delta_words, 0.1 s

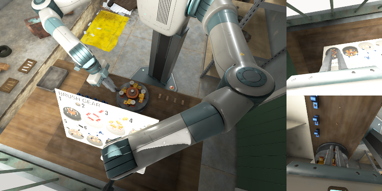R -145 668 358, 36 93 -11, 28 0 96, 9. L -40 581 3, 0 100 0, -96 0 29, 20. Base. Camera 746, 3 90 43, 100 -3 0

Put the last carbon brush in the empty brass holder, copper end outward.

R right 3 near 1 tipleft 1 close 9 L right 0 B500500500
